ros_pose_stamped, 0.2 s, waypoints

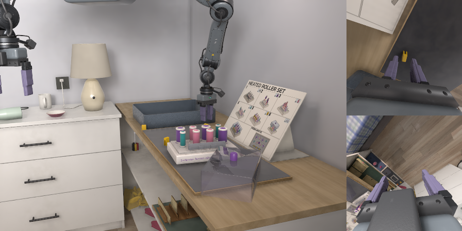R 531 -56 332, 0 0 -100, 0 -100 0, 94. L -241 430 79, 0 0 -100, 77 -63 0, 34. Base. Camera 1366 611 484, -95 -21 -24, -21 98 -1
right_pose: {position: {x: 0.5314, y: -0.0559, z: 0.3321}, orientation: {x: -1.000, y: 0.000, z: 0.000, w: 0.000}}
right_gripper: {position: 0.0940}
left_pose: {position: {x: -0.2412, y: 0.4296, z: 0.0791}, orientation: {x: -0.904, y: -0.428, z: 0.000, w: 0.002}}
left_gripper: {position: 0.0340}
base: {forward: 0.0000, left: 0.0000, turn_left: 0.000}

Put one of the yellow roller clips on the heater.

right_pose: {position: {x: 0.5315, y: -0.0561, z: 0.3321}, orientation: {x: -1.000, y: 0.000, z: 0.000, w: 0.000}}
left_pose: {position: {x: -0.2408, y: 0.4293, z: 0.0592}, orientation: {x: -0.903, y: -0.429, z: 0.000, w: 0.001}}
base: {forward: -0.0002, left: 0.0003, turn_left: 0.000}
